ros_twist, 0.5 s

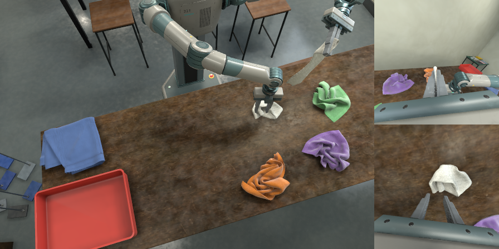R 673 193 88, 10 -1 -99, 32 95 2, 44. L 640 410 424, 75 -58 -31, -41 -78 48, 3. Base. Camera 1141 -300 1238, -40 7 -91, 27 96 -4

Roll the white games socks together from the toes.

right_twist: {linear: {x: -0.007, y: 0.025, z: -0.028}, angular: {x: -0.03, y: -0.06, z: 0.64}}
right_gripper: {position: 0.041}
left_twist: {linear: {x: 0.000, y: 0.000, z: 0.000}, angular: {x: 0.00, y: 0.00, z: 0.00}}
left_gripper: {position: 0.000}
cmd_vel: {linear: {x: 0.000, y: 0.000}, angular: {z: 0.000}}
